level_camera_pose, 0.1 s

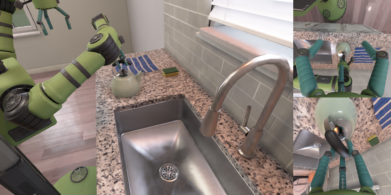R -156 379 808, 31 95 2, -6 0 100, 33. L -407 168 733, 0 100 0, -70 0 71, 102. Camera 768, -4 61 79, 100 7 0
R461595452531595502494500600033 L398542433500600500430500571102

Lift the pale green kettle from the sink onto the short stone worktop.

R460595452531595502494499600024
